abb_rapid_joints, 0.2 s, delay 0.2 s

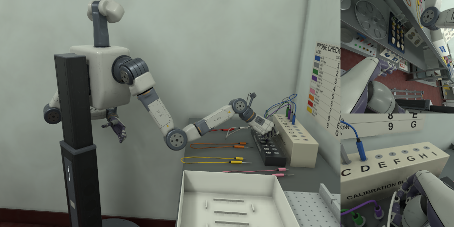R joints 17 24 27 92 -6 -71 71, 560 -613 62, 57 -1 -82, 3 -100 4, 2, tips 19 34 106, 18 57 108, 7 45 62, -10 43 55, -22 42 51. L joints -35 16 -11 125 79 -93 18, 98 27 14, -83 -56 -4, -51 73 46, 96, tips 15 12 123, 21 -106 124, 4 -106 125, -13 -107 122, -28 -104 102. Torso joints 770. Base. Camera -656 -1246 591, 64 70 -31, 74 -67 1
T_ROB_R: MoveAbsJ [16.5,23.9,26.8,91.7,-6.5,-70.8,71.1], vmax, fine, tool0;
T_ROB_R: g_MoveTo 2.1;
T_ROB_R: Set_thumb [18.8,34.2,106.1];
T_ROB_R: Set_index [18.4,57.2,107.9];
T_ROB_R: Set_middle [6.6,45.4,62.4];
T_ROB_R: Set_ring [-10.4,43.3,55.5];
T_ROB_R: Set_little [-22.4,42.1,50.9];
T_ROB_L: MoveAbsJ [-34.5,16.2,-11.5,124.7,78.7,-92.7,17.6], vmax, fine, tool0;
T_ROB_L: g_MoveTo 96.0;
T_ROB_L: Set_thumb [15.0,12.0,123.1];
T_ROB_L: Set_index [21.1,-105.6,124.2];
T_ROB_L: Set_middle [4.0,-106.2,125.3];
T_ROB_L: Set_ring [-12.6,-106.9,121.5];
T_ROB_L: Set_little [-28.2,-104.4,102.2];
Set_torso [770.3];
Set_base [0.0,0.0,0.0];

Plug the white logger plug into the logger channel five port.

T_ROB_R: MoveAbsJ [16.1,23.4,26.7,90.3,-6.8,-69.1,71.5], vmax, fine, tool0;
T_ROB_R: g_MoveTo 0.0;
T_ROB_R: Set_thumb [19.8,54.1,94.1];
T_ROB_R: Set_index [22.4,38.1,94.9];
T_ROB_R: Set_middle [6.6,45.4,62.5];
T_ROB_R: Set_ring [-10.5,43.5,55.2];
T_ROB_R: Set_little [-22.0,42.0,51.2];
T_ROB_L: MoveAbsJ [-34.3,16.1,-11.6,124.7,78.6,-92.8,17.9], vmax, fine, tool0;
